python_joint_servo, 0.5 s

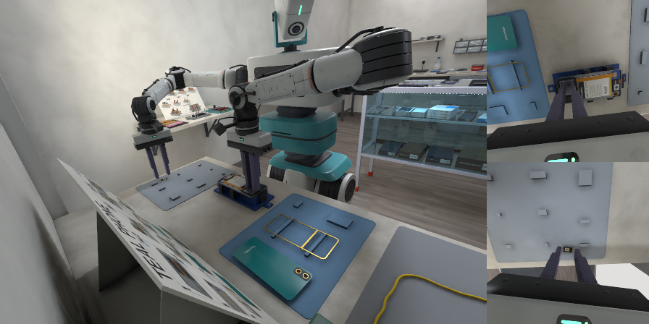R joints 103 58 -113 98 96 -78 -40, 471 -326 28, 0 0 -100, 98 -20 0, 33. L joints 102 25 -103 113 97 -79 85, 373 63 52, 0 0 -100, -2 -100 0, 15. Torso joints 342. Base. Camera 798 489 393, -63 -67 -40, -70 71 -10
right.servo_j([1.803, 1.007, -1.968, 1.714, 1.667, -1.356, -0.698])
right.gripper.move(0.033)
left.servo_j([1.774, 0.438, -1.798, 1.974, 1.690, -1.376, 1.484])
left.gripper.move(0.015)
torso.move(0.342)
base.move(0.000, 0.000, 0.000)

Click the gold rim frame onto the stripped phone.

right.servo_j([1.805, 1.008, -1.967, 1.714, 1.668, -1.358, -0.698])
left.servo_j([1.792, 0.651, -1.782, 2.017, 1.698, -1.427, 0.786])
left.gripper.move(0.069)
